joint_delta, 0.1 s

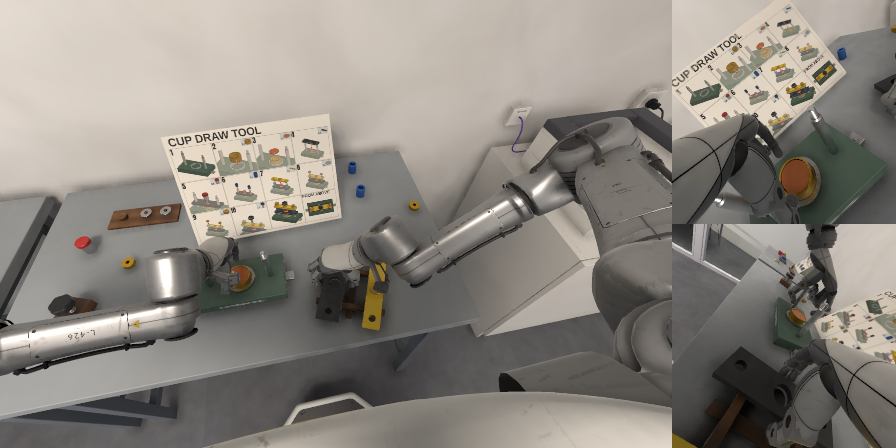R joints 62 52 -112 119 6 -27 62, 443 -75 879, 0 0 -100, 38 93 0, 68, tips 12 9 133, 26 93 135, 7 93 135, -11 43 71. L joints 37 56 -80 128 7 -69 86, 499 163 923, -1 -3 -100, -99 16 0, 36, tips 13 -13 125, 17 -81 123, 7 -48 69, -11 -46 62. Torso joints 864. Base. Camera 128 -14 1554, 59 -12 -80, -20 -98 0

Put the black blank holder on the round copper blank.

Rt499499500i500500500m500501500r500500499 L507504505511511491497495t501494497i500499500m500500507r500502507 B500500500
